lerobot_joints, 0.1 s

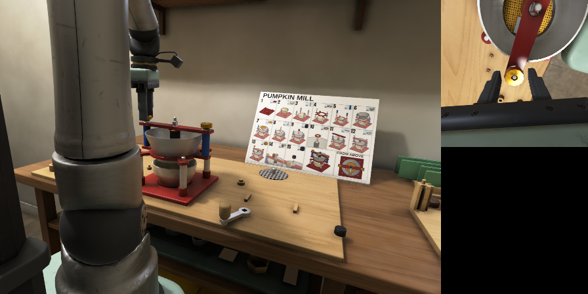R joints -30 -4 0 109 0 75 97, 360 183 1012, 0 1 -100, -93 -37 0, 42. Torso joints 358. Base. Camera -199 -274 1117, 89 37 -26, 39 -92 5
{"j1.pos": -29.7, "j2.pos": -4.1, "j3.pos": -0.1, "j4.pos": 108.7, "j5.pos": 0.3, "j6.pos": 75.2, "j7.pos": 97.5, "grip.pos": 38, "t1.pos": 357.6, "forward.pos": 0.0, "left.pos": 0.0, "turn_left.pos": 0.0}

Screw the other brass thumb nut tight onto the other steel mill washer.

{"j1.pos": -30.4, "j2.pos": -4.0, "j3.pos": -0.8, "j4.pos": 108.6, "j5.pos": 0.3, "j6.pos": 75.4, "j7.pos": 71.5, "grip.pos": 38, "t1.pos": 357.6, "forward.pos": 0.0, "left.pos": 0.1, "turn_left.pos": 0.0}
